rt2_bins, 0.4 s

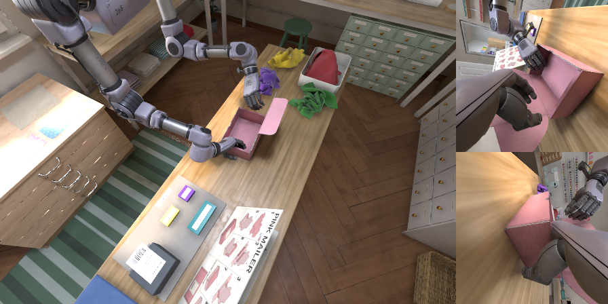R 498 -138 820, 62 8 -78, 5 99 13, 33, tips 14 22 124, 22 70 126, 5 70 125, -13 69 122, -34 74 109. L 526 83 937, 62 -8 -78, 11 99 -2, 30, tips 15 -24 124, 23 -70 125, 5 -69 125, -13 -70 122, -33 -70 110. Base. Camera 643 -594 1669, -19 46 -87, 94 35 -2

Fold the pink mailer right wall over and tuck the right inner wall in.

0 128 128 128 128 128 128 122 128 125 128 129 132 128 128 132 128 128 134 128 127 131 128 128 128 128 128 128 128 174 128 128 128 128 128 128 128 128 128 128 128 128 128 128 128 128 128 128
